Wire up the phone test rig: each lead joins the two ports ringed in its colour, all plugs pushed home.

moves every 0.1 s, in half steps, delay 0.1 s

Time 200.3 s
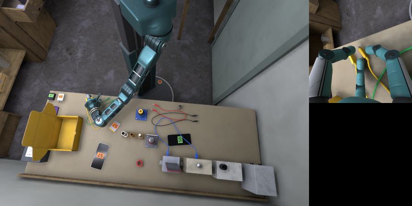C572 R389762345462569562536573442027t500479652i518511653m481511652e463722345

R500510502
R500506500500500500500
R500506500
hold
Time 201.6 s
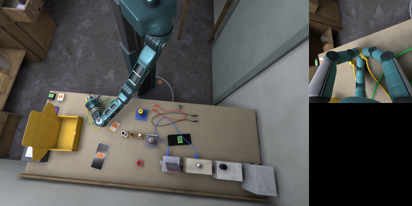C572 R389764345462568562536573442006t500490651i510506652m489506652e463721345

hold
hold
R500502500
hold
hold
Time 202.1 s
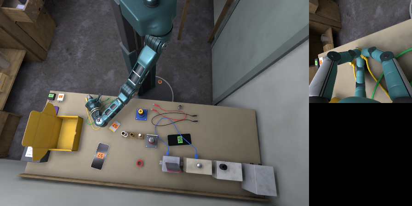C572 R389764345462568562536573442005t500492650i510506652m490506651e463721345

hold
R500496500
R500488500
R500480500
R502476502i492496496
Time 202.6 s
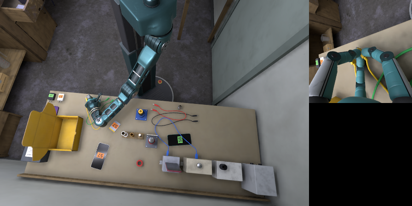C572 R389762345462568562536573442004t500492650i510506652m490506651e463721345

R502476502
R500480500
R500488500i492496496m507497497
Ri492496496m507497497
